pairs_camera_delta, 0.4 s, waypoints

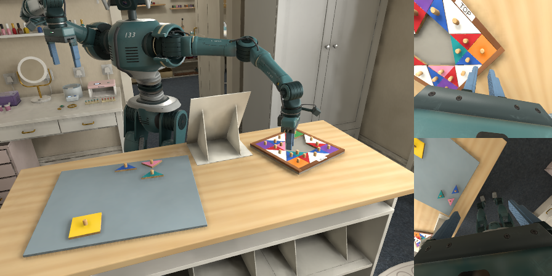R -510 -274 1057, 4 89 45, -86 -20 47, 110. L 312 25 1092, 9 90 43, -43 42 -80, 24. Base. Camera 613, -4 -89 -45

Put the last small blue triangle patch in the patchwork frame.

R: position x=+0 y=+1 z=+0 | L: position x=-141 y=+20 z=-55 rotation rx=+3.4 ry=-1.8 rz=+7.7 | base forward=+0 left=+0 turn_left=+0.0
